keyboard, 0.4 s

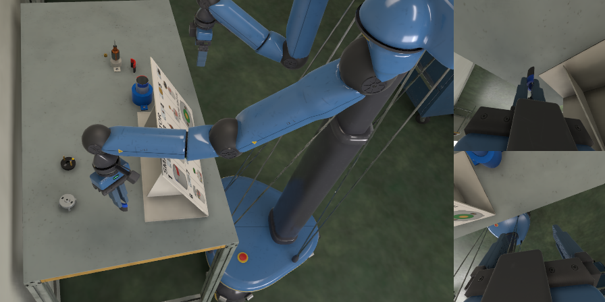R 76 1031 1132, 0 100 0, -9 0 100, 94. L -119 1096 571, 24 95 -22, 67 0 74, 12. Base. Camera 1198, 13 81 57, 99 -16 0

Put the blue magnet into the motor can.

L> a2 r41 w83 q21 x12
